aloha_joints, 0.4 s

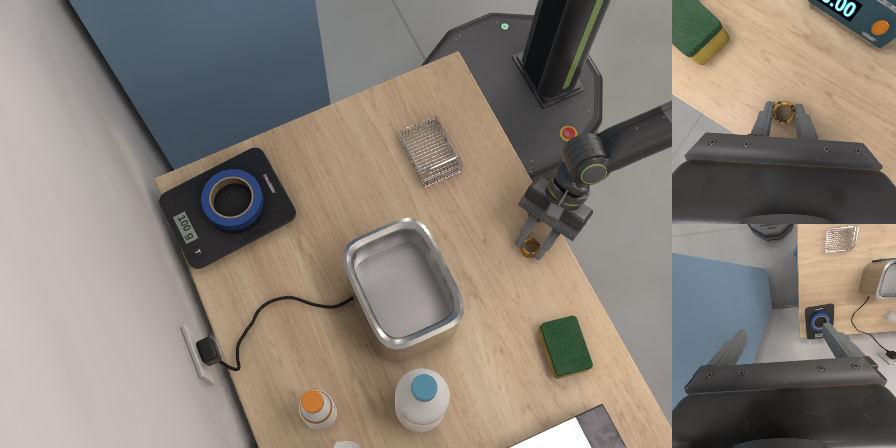R joints 119 -6 6 26 -116 32, 611 72 523, 0 0 -100, 0 100 0, 110. L joints -27 60 105 -149 47 48, 354 576 24, 47 26 -84, 48 -88 0, 30. Torso joints 860. Camera 776 901 1480, -8 -33 -94, -92 40 -6
[-0.467, 1.044, 1.827, -2.602, 0.816, 0.843, 0.28, 2.074, -0.111, 0.099, 0.455, -2.017, 0.552, 1.00, 0.860]

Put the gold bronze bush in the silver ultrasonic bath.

[-0.481, 1.089, 1.855, -2.587, 0.819, 0.881, 0.00, 2.082, -0.110, 0.082, 0.456, -2.008, 0.547, 1.00, 0.860]
